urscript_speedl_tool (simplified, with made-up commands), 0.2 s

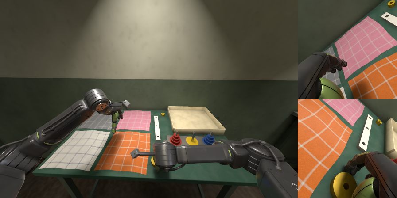R 40 494 313, 0 100 0, 3 0 100, 67, tips 15 5 124, 24 88 126, 6 87 125, -10 40 66, -21 39 59. L -169 357 427, 0 100 0, -4 0 -100, 96, tips 15 12 123, 21 -106 124, 4 -106 125, -13 -107 122, -28 -104 102. Base. Camera 1309, 0 44 90, 100 0 0

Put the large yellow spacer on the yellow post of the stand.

right: speedl(in_tool([0.000, 0.000, 0.000, 0.00, 0.00, 0.00]), a=5)
right: rq_move(88)
right: set_thumb([0.000, 0.024, 0.000])
right: set_index([0.000, -0.012, 0.000])
right: set_middle([-0.001, -0.016, 0.002])
right: set_ring([0.000, 0.000, 0.000])
right: set_little([0.000, 0.000, 0.000])
left: speedl(in_tool([0.000, 0.000, 0.000, 0.00, 0.00, 0.00]), a=5)
left: rq_move(0)
left: set_thumb([0.000, 0.000, 0.000])
left: set_index([0.000, 0.000, 0.000])
left: set_middle([0.000, 0.000, 0.000])
left: set_ring([0.000, 0.000, 0.000])
left: set_little([0.000, 0.000, 0.000])
set_base([0.000, 0.000, 0.00])
